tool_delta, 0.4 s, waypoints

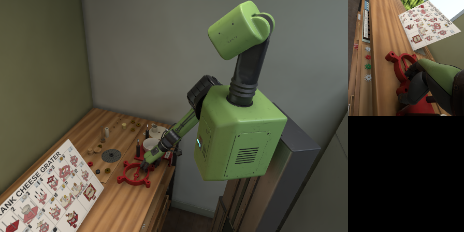R -41 966 936, -11 98 18, -87 0 -50, 39, tips 15 19 124, 24 73 125, 6 73 125, -10 41 58. Base. Camera 1849, 5 56 83, 100 -9 0

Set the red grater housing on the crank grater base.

R499501494499500496485t502528492i499485497m499486496r500501498
